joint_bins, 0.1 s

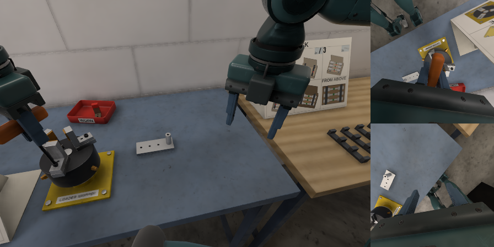R joints 124 51 -101 122 116 -92 109, 347 -183 225, 1 -1 -100, -63 -78 0, 70. L joints 110 55 -89 114 109 -101 -152, 389 220 221, 0 -1 -100, 56 83 -1, 18. Torso joints 381. Base. Head -10 41. Camera 112 -14 457, 74 -13 -66, -17 -99 0

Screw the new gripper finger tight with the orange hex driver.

128 128 128 128 128 128 128 161 130 127 129 127 130 127 137 1 128 128 128 128 128 128
